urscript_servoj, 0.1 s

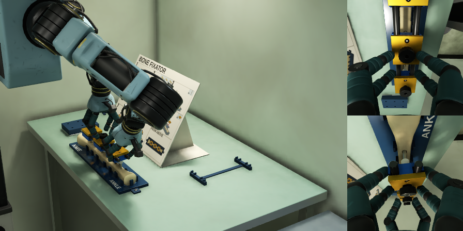R joints 45 48 -93 113 -115 37 63, 301 -27 90, -4 59 -81, -100 -1 5, 48, tips 19 -31 131, 19 33 131, -19 29 130, -19 -28 130. L joints 74 31 -115 119 -119 74 -82, 298 91 115, -1 8 -100, -100 -2 1, 33, tips 19 25 131, 19 -25 131, -19 -24 131, -19 24 131. Torso joints 909. Base. Camera -315 -1367 795, 48 79 -37, 85 -52 0
servoj([0.7789, 0.8318, -1.6314, 1.9684, -2.0127, 0.6506, 1.0963]) # right
rq_move(145) # right
set_thumb([0.019, -0.031, 0.131]) # right
set_index([0.019, 0.033, 0.131]) # right
set_middle([-0.019, 0.029, 0.130]) # right
set_ring([-0.019, -0.028, 0.130]) # right
servoj([1.2883, 0.5356, -2.0070, 2.0699, -2.0752, 1.2870, -1.4394]) # left
rq_move(179) # left
set_thumb([0.019, 0.025, 0.131]) # left
set_index([0.019, -0.025, 0.131]) # left
set_middle([-0.019, -0.024, 0.131]) # left
set_ring([-0.019, 0.024, 0.131]) # left
set_torso([0.909])
set_base([0.000, 0.000, 0.0000])

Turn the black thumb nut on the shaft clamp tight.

servoj([0.7787, 0.8305, -1.6315, 1.9674, -2.0160, 0.6518, 1.0987]) # right
rq_move(179) # right
set_thumb([0.019, -0.027, 0.130]) # right
set_index([0.018, 0.023, 0.129]) # right
set_middle([-0.019, 0.028, 0.130]) # right
set_ring([-0.019, -0.024, 0.129]) # right
servoj([1.1882, 0.5742, -1.9111, 2.0723, -2.0785, 1.3359, -0.8859]) # left
set_base([0.000, 0.000, 0.0001])
